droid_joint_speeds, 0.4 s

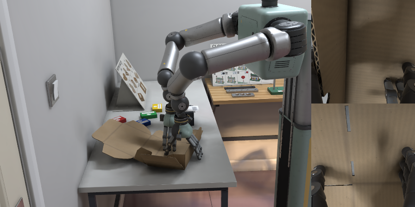R joints 75 27 -108 98 -66 -17 92, 445 -113 818, 1 1 -100, 37 93 1, 126, tips 0 -76 145, 23 72 148, 0 71 147, -23 72 147. L joints 82 8 -120 94 -61 -8 -27, 418 19 818, -3 1 -100, 92 -38 -3, 126, tips 0 78 144, 23 -74 147, 0 -73 147, -23 -74 147. Torso joints 819. Base. Camera 655 1472 1598, -8 -94 -34, -99 11 -6

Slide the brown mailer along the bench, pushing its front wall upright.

[0.04, -0.18, -0.03, -0.21, 0.02, 0.11, -0.42, 0.09, 0.000, 0.000, 0.000, 0.000, 0.003, -0.001, 0.000, 0.005, -0.001, 0.000, 0.003, 0.000, -0.04, 0.15, 0.06, 0.11, -0.03, -0.09, 0.38, 0.04, 0.000, -0.005, 0.003, 0.000, 0.000, 0.000, 0.000, 0.000, 0.000, 0.000, 0.000, 0.000, 0.000, 0.000, 0.000, 0.000]
